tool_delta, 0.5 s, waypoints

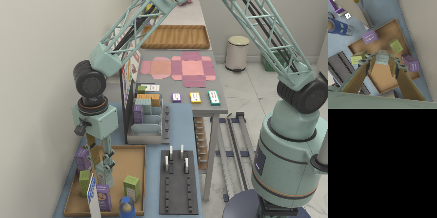R -210 780 797, 0 100 0, -82 0 57, 44. Camera 914, 0 56 83, 100 0 0

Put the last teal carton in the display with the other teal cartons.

R394500423500500440497
